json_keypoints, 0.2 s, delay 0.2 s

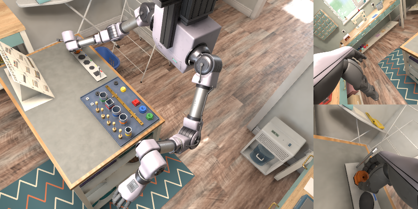R 327 -726 46, 0 0 -100, -64 -77 0, 35, tips 16 22 124, 23 72 125, 5 72 126, -12 43 56, -28 40 51. L 592 425 292, 0 0 -100, -100 0 0, 96, tips 15 12 123, 26 -105 124, 5 -106 125, -16 -106 122, -40 -102 103. Base. Camera 717 645 1292, -40 -42 -82, -80 59 9
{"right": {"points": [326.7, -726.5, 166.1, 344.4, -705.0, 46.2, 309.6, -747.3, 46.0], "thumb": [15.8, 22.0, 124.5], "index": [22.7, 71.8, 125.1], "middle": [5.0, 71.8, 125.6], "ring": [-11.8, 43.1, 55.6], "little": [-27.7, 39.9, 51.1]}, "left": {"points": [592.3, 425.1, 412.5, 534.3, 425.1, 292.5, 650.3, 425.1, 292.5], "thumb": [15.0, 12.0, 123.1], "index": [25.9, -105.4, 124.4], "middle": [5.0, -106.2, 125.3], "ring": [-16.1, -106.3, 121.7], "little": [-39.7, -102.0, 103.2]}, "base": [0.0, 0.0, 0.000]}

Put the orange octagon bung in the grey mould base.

{"right": {"points": [330.7, -728.3, 154.7, 337.9, -711.6, 34.5, 313.6, -743.1, 35.2], "thumb": [17.8, 47.0, 116.5], "index": [21.8, 60.9, 122.6], "middle": [5.0, 57.3, 121.1], "ring": [-11.7, 43.2, 55.6], "little": [-27.5, 40.0, 51.1]}, "base": [-0.2, 0.0, 0.000]}
